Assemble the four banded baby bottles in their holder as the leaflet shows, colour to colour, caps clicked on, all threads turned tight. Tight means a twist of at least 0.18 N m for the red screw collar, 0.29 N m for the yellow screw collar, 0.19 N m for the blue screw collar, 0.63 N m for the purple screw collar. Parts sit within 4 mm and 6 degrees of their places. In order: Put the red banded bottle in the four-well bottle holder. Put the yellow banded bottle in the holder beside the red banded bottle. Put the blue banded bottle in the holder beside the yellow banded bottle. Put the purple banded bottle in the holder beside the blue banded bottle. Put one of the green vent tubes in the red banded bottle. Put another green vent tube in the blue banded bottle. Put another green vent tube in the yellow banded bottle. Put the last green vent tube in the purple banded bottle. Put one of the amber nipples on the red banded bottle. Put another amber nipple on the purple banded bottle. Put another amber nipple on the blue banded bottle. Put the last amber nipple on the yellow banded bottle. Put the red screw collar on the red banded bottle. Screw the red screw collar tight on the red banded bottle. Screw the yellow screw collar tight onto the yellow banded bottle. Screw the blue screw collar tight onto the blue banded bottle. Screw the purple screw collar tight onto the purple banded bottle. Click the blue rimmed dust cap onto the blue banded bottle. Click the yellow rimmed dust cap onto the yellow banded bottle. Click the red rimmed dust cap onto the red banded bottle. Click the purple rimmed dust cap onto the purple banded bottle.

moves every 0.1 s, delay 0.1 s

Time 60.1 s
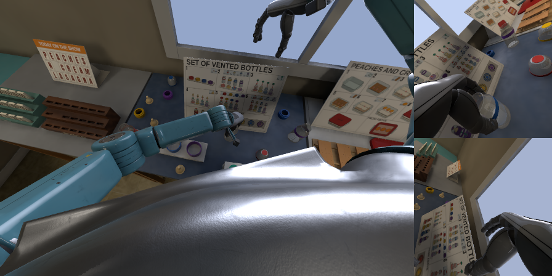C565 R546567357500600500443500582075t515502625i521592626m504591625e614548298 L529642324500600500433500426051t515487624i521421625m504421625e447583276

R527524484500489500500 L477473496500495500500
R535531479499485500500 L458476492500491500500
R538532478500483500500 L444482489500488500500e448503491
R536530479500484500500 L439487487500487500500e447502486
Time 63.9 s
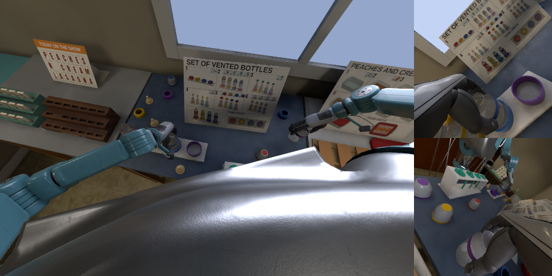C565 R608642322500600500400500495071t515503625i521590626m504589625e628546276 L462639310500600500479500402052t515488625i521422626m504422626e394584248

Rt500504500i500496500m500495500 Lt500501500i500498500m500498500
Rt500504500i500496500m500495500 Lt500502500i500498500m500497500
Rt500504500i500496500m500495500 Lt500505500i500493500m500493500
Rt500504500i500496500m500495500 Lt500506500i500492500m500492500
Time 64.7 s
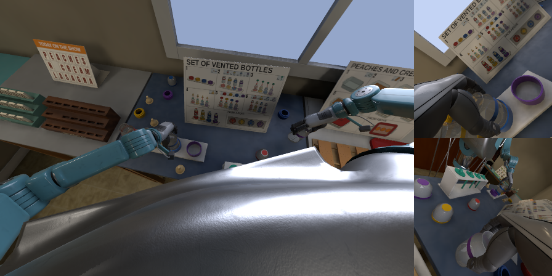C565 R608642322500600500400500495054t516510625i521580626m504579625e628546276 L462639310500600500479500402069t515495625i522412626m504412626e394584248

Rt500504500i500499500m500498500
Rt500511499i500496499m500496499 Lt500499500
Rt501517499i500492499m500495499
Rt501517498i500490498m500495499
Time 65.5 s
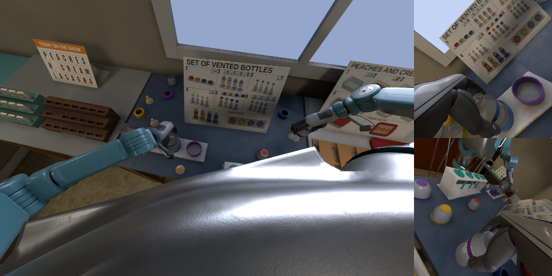C565 R607640322500600500400500496051t515512624i521577625m504578625e628544275 L462636310500600500479500402068t515495625i522412626m504411626e393583249

R473457516500514500500 L516460513
R468458518500515500500 L529468524499499500500
R466460519500516501500 L539478533
R467464519500516501500 L545488537500499500500
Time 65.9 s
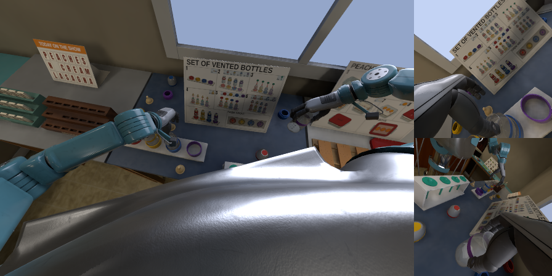C565 R598622328501600500401501514051t516512624i521577625m504578625e631533271 L468620316500600500480500402068t515495625i522412626m504411626e398580259

R469467518500515501500 L545492537e546496535
R470469517500514501500 L540495533501499500500e542493529
R472470516500514501500 L534496529
R473471515500514501500 L527497523
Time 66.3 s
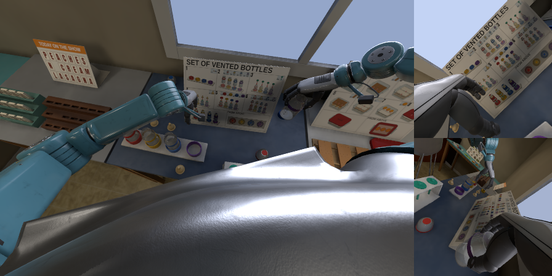C565 R584608336501600500406500535051t516512624i521577625m504578625e631530270 L486616331500600499481499402068t515495625i522412626m504411626e416578274

R474472514500513500500 L521498517
R474472514500513500500 L511499509
R473472515500514501500
R472471516500514501500
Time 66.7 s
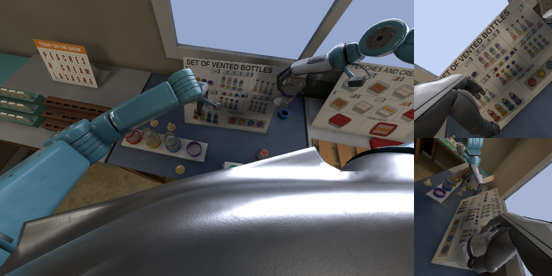C565 R573596342501600500415501552051t516512624i521577625m504578625e630531272 L495615338500600500481500402068t515495625i522412626m504411626e427576279

R470469516500514501500
R468466518500515500500e487523528
R467464519500516500500e481523535
R468466518500514500500e477518538 L500500500
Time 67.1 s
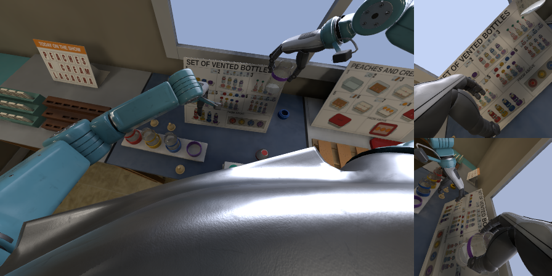C565 R560583349500600500427500569051t516512624i521577625m504578625e627539280 L495615338500600500481500402068t515495625i522412626m504411626e426576279

R472471516500512500500e476514535
R478477513500509500500
R483482509500506501500
R491490504500503501500
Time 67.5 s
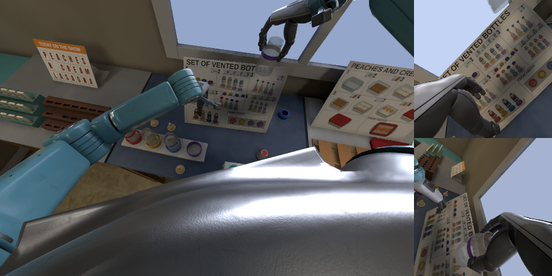C565 R549570356501600500441500581051t516512624i521577625m504578625e617546295 L495615338500600500481500402068t515495625i522412626m504411626e427576279

hold
R500500500
hold
R499501500500500499500
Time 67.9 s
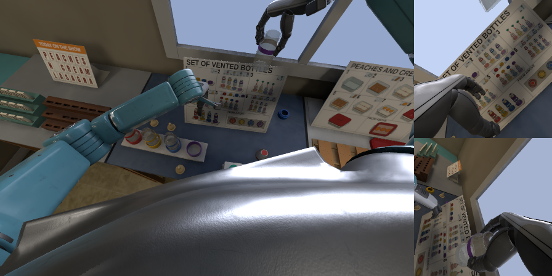C565 R546567357500600500443500582051t516512624i521577625m504578625e615546297 L495615338500600500481500402068t515495625i522412626m504411626e426576279

B498503494
R500500500 B494507484
L500499499500499500500 B490513473
B487518462
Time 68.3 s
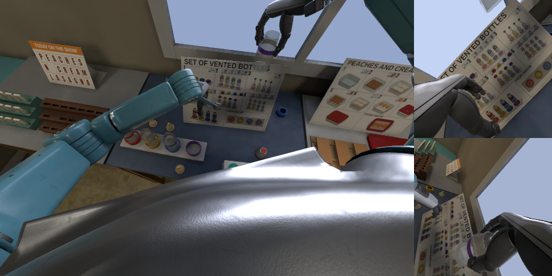C565 R546568357501600500443500582051t516512624i521577625m504578625e614546299 L495616338500600500482500402068t515495625i522412626m504411626e426576279

B484522452
B481526443
B479530436
B477533430
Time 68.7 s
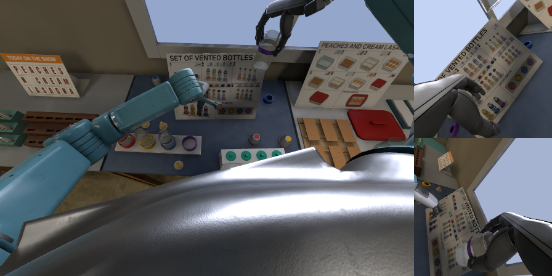C565 R546568357500600500443500582051t516512624i521577625m504578625e614546302 L495615338500600500482500402068t515495625i522412626m504411626e426576279

B475535426
B475536424
B475536423
B475536423
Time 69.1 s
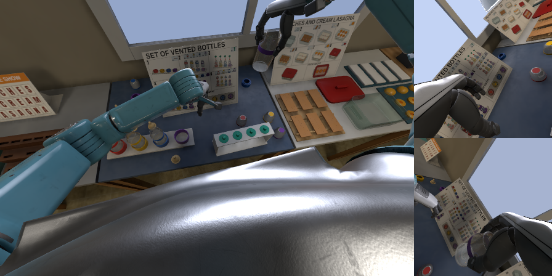C565 R546567357500600500443500582051t516512624i521577625m504578625e614546303 L495615338500600500482500402068t515495625i522412626m504411626e426576279

B476535426
B477533430
B479530436
B481526443
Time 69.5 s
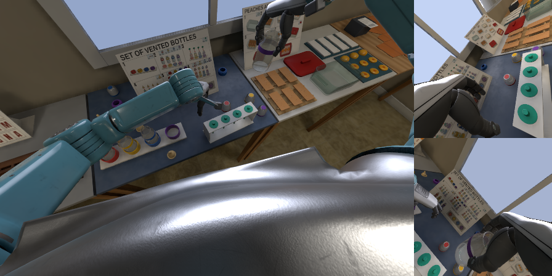C565 R546567357500600500443500582051t516512624i521577625m504578625e614546302 L495615338500600500482500402068t515495625i522412626m504411626e427576279

B484522452
B487517461
B490512472
L500501501 B494508483
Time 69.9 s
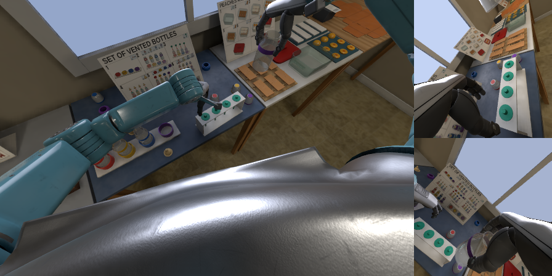C565 R546567357501600500443500582051t516512624i521577625m504578625e614546300 L496615338500600500482500402068t515495625i522412626m504411626e427576279

hold
hold
hold
hold
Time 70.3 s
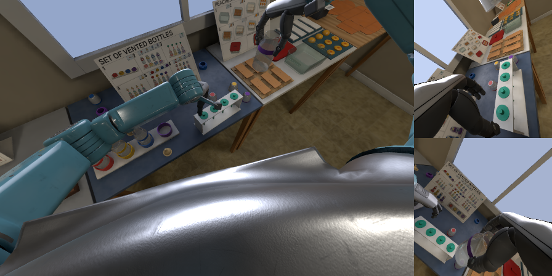C565 R546568357501600500443500582051t516512624i521577625m504578625e615546297 L495616338500600500482500402068t515495625i522412626m504411626e427577279

hold
hold
hold
hold
Rt500517498i500489499
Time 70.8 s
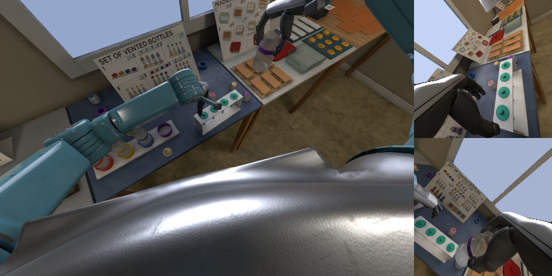C565 R546568357501600500443500582051t516512624i521577625m504578625e615546298 L495615338500600500482500402068t515495625i522412626m504411626e427577279

hold
hold
R492505498 L491499498
R480512495 L476499494
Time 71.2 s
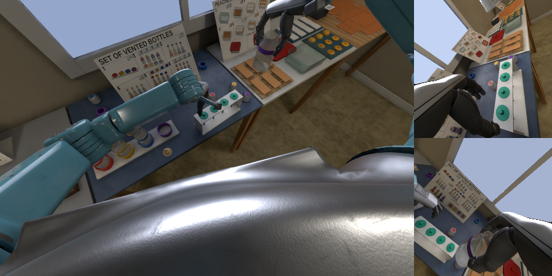C565 R546568357501600500443500582051t515512624i521577626m504578625e614546298 L495615338500600500482500402068t515495625i522412626m504411626e427577279

R466520491 L460498489500499500500
R456526488 L449497486
R452529487 L444497485500498500500e451496476
R452530487 L443497485
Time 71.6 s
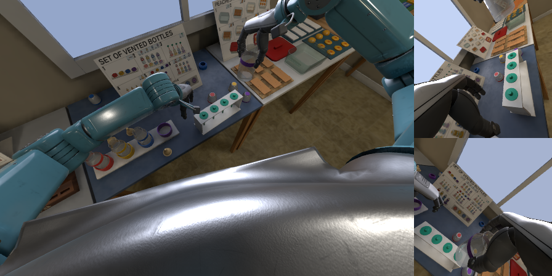C565 R531577353501600500443500582051t515512624i521577626m504578625e608551303 L478614334500600500483500401068t515495625i522412626m504411626e413577273

R452530487 L443497486499499500500
R451530486 L443497485499499500500
R451529487 L443497485499498500500
R452529487 L443497485500498500500
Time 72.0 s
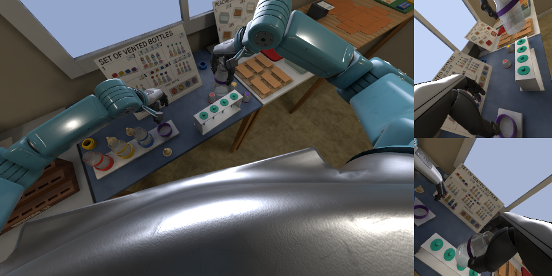C565 R510590347501600500443500582051t515512624i521577626m504578625e594561309 L453613327500600500485500401068t515495625i522412626m504411626e393574261

R452530487 L443497485500498500500e464479462
R452530487 L443496485e467475462
R452530487 L443496486499499500500
R452529487e458515499 L444497486499498500500
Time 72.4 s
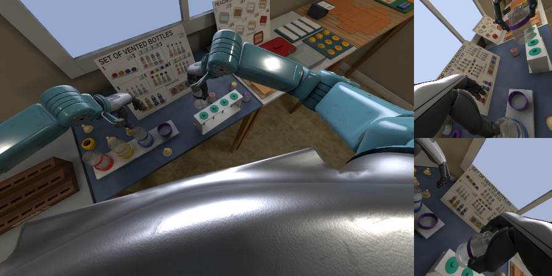C565 R490602342501600500443501582051t515512624i521577626m504578625e577570312 L429611321500600500488500401068t515495625i522412626m504411626e378566244

R452529487e458513497 L449497487
R452529487e457513494 L455497488500499500500
R452530487e457513491 L463498490500499500500
R453529487e457510489 L472499493
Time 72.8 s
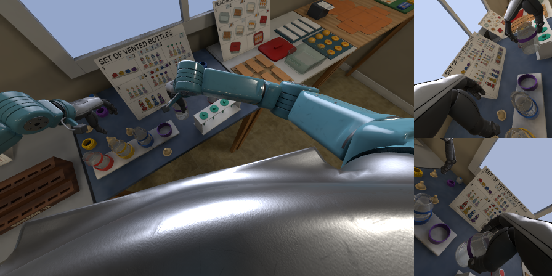C565 R469615336501600500443501582051t515512624i521577626m504578625e558576311 L408610315500600500490500401068t515495625i522412626m504411626e370556229

R457526488 L482499496
R462523490
R469519492t502517498
R477515494e479499493
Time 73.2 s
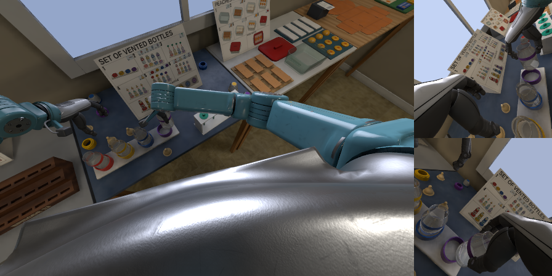C565 R452626331501600500443501582051t515512624i521577626m504578625e540580306 L402610314500600500490500400068t515495625i522412626m504411626e368552224

R486509497e488496498
R494503499 L500500500
hold
hold
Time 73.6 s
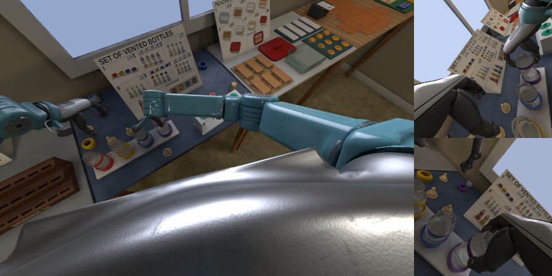C565 R447629330501600500443500582051t516512624i521577626m504578625e534579304 L402610314500600500490500400068t515495625i522412626m504411626e368552225

R501512500e501499501
R501523500e500498501
R501524501e499497502
R500518500e498496503
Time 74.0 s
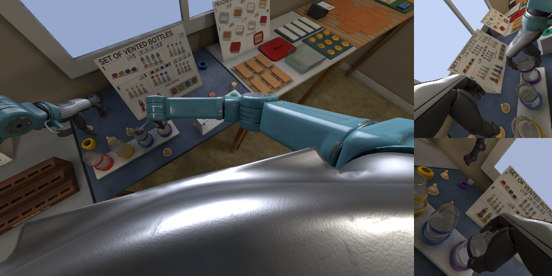C565 R447635330501600500443500582051t516512624i521577626m504578625e534579304 L402610314500600500490500400068t515495625i522412626m504411626e368552225

R500510500e499497502
R500503500
hold
hold
Rt501513499i499492499m501495499 Lt500498500i499502500m501503500
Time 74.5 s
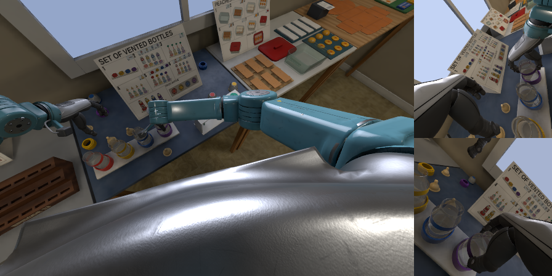C565 R447638330501600500443500582051t516512624i521577626m504578625e533578305 L402610314500600500490500400068t515495625i522412626m504411626e368552225

R500499500t500504500i500497500m500498500 Lt500492500i499507500m501508500
R500498500t500499500i500501500m500501500 Lt500489500i500511500m500512500
Rt500499500i500501500m500501500 Lt500489500i500511500m500512500
R500498500t500499500i500502500m500502500 Lt500490500i500511500m500513500
R500498500t500498500i500502500m500503500 Lt500490500i500513500m500512500
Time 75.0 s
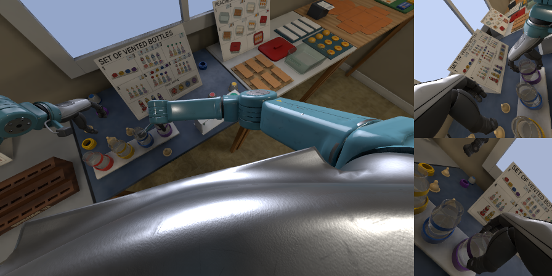C565 R447638330501600500443500582054t516510625i521579626m504579626e533578305 L402610314500600500490500400048t515485625i521422626m504423626e368552225

R500496500t500495500i500507500m500507500 Lt500490500i500506500m500506500
R500492500t500494500i500509500m500508500 Lt500497500i500506500m500504500
R500485500t500497500 Lt500496500
R501477500 Lt500497499i500505499m500503499
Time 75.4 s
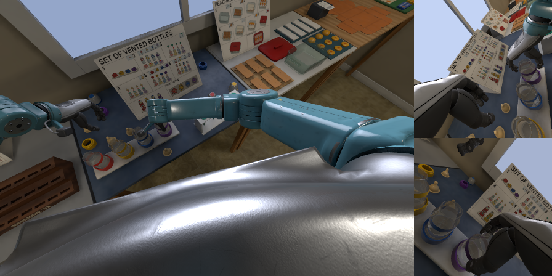C565 R447636330501600500443500582065t515505625i521585626m504585626e533577306 L402610314500600500490500400027t515474625i521432626m504433626e368552225

R507466502t500501500 Lt500497500i500501500m500500499
R516458504e519484517 L503500501
R532463507e533486519 L517502504500501500500i500499500m500499500
R546474509e545491516 L533504508500503500500
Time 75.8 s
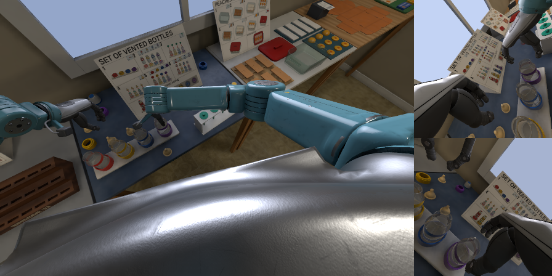C565 R450623331500600500443500582068t515505625i521588626m504588626e538573310 L402610314500600500490500400022t515472625i521435626m504435625e369552225

R554486512e553495511 L548505513500505500500
R557493512e556495506 L556505515500506500500
R558496512e558495501 L559506516500506500500
R558497512e558493497 L560506516500506500500
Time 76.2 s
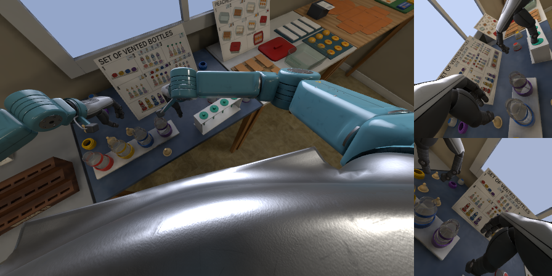C565 R471615335500600501443500582068t515505625i521588626m504588626e559570315 L420612319500600500484500401022t515472625i521435625m504434625e373560236

R558497512e557490493 L560506515500507500500
R557497512e555487490 L560506516501507500500
R557497512e554485486 L560506516501507500500
R557497512e552484482 L560506515500507500500
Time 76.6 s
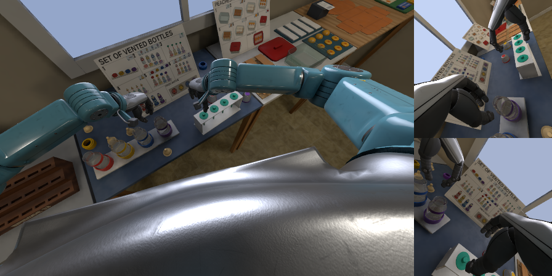C565 R495613340500600501443500582068t515505625i521588626m504588626e583566313 L446614326500600500475500403022t515472625i521435625m504434625e385570253

R557496512e549481479 L559505516500507500500
R557496512 L559506516500507500500
R557497512 L559507515501507500500
R555497512 L558508515501507500500
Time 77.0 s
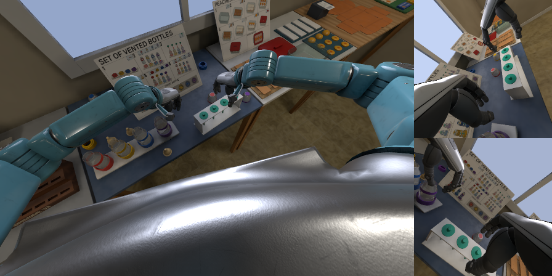C565 R520612345500600500443500582068t515505625i521588626m504588626e604558304 L471617332500600499465499406022t515472625i521435625m504434625e403576268

R549497511500501501500 L551510513501506500500
R542497509 L542513511500504500500e535501515
R533498506 L527518507500503499500
R524498505 L514518504
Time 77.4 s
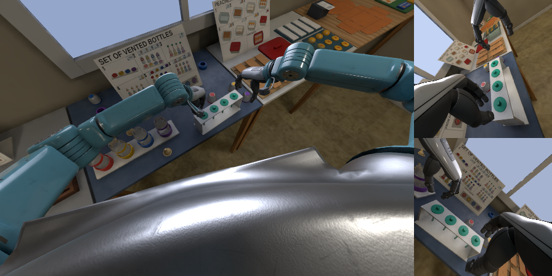C565 R541610350499600500444499583068t515505625i521588626m504588626e617550293 L493621338499600499457499410022t515472625i521435625m504434625e421577277

R513499503 L505513501
hold
hold
hold
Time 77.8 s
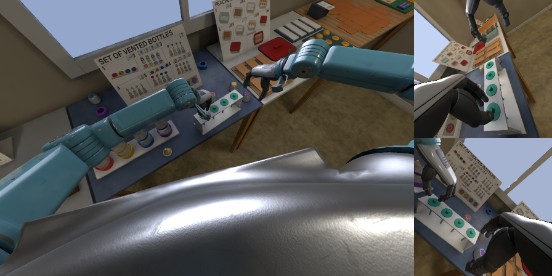C565 R548610351500600500444499583068t515505625i521588626m504588626e620547290 L497627339500600500456500410022t515472625i521435625m504434625e425579277

hold
L499507500
L499515500
L500516500
L500513500
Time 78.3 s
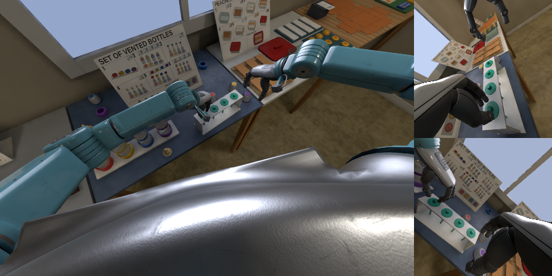C565 R547610351500600500444500583068t515505625i521588626m504588626e620547290 L497629339500600500456500410022t515472625i521435625m504434625e425580276

L500507500
hold
Li500499500
hold
Rt500502500m500497500 Lt500496500i500502500m500502500
Rt500507500i500494500m500492500 Lt500494499i500504500m500505500
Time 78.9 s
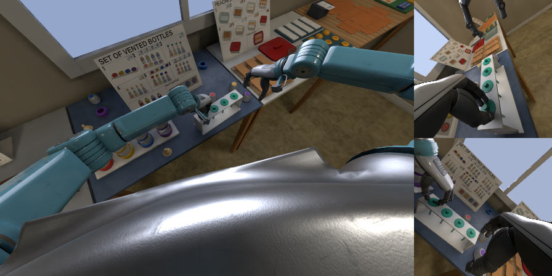C565 R547610351500600500444500583068t515505625i521588626m504588626e620547290 L497633339500600500456500410022t515472625i521435625m504434625e425581275

Rt500511500i500490500m500488500 Lt500494500i500504500
Rt500511500i500490500m500488500 Lt500495500i500505500m500505500
Rt500510500i500490500m500487500 Lt500496500i500505500m500505500
Rt500510500i500487500m500489500 Lt500495500i500505500m500505500
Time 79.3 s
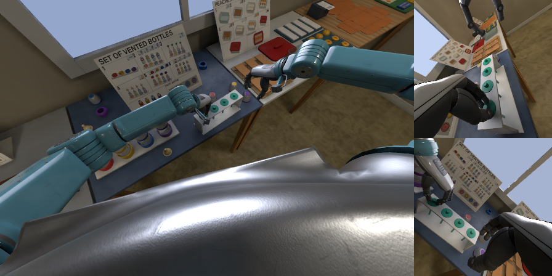C565 R547610351500600500444500583048t516515625i521580626m504577626e620547290 L497633339500600500456500410012t515466625i521439625m504439625e425581275

Rt500510500i500488500m500494500 Lt500499500i500505500m500500499
Rt500503500m500497500 Lt500496498i500502499m500501499
Rt500504500 Lt501491497i500504498m500503499
Rt500503499i500497499m500498499 Lt501487495i499506497m500505498
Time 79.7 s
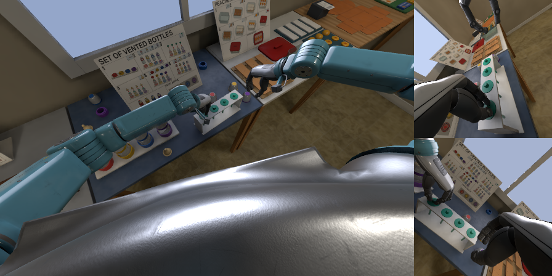C565 R547610351500600500444500583026t516525625i521566626m504567626e620547290 L497632339500600500456500410008t515464625i521443626m504441625e425581275

R498501501500499500500i500500499m500499500 L500498500t501489496
R486506504500497500500 L500484500i499506498
R471511507500494500500 L500467501t500493498i500504499m500503499
R459516510500490499500e473516527 L500451501
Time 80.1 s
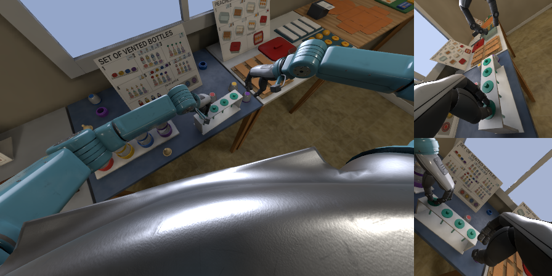C565 R545611352499600500442499582022t516528624i521565625m504565626e618549292 L497630339500600500456500410005t516462624i521443625m504441625e425580276

R453519511500488499500 L499444499
R456521510500488500500 L492449493m501504499e486479510
R465523508500490501500 L482462484t500491497i499505498m501504498
R478522505501493500500 L468477473t500490497i499506498m501505498
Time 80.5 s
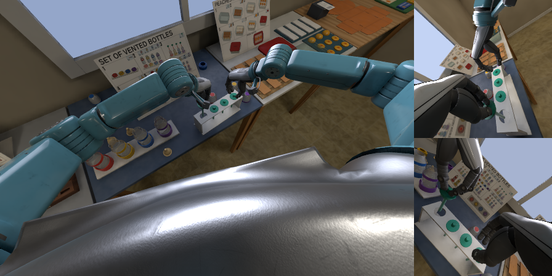C565 R527619356500600500430501571022t516528624i521565625m504565626e606556303 L495609338500600500456500410006t516463624i521443625m504441625e421573280

R488520502501496500500 L459489464
R496512501 L454496459
R499504500 L453499458
R501500500500500500500 L453500459
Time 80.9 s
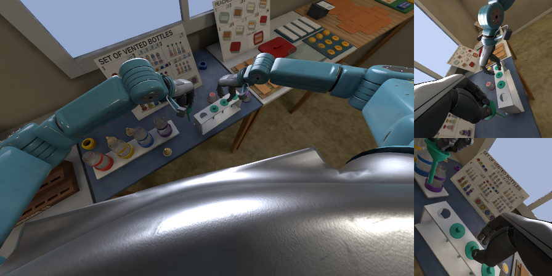C565 R521626358500600500425500566022t516528624i521565625m504565626e600561306 L480602324500600501456501410005t515463624i521443625m504441625e404572272

L452500459e453490455
L450500462e453483450
R500500500 L448500466
L445501471
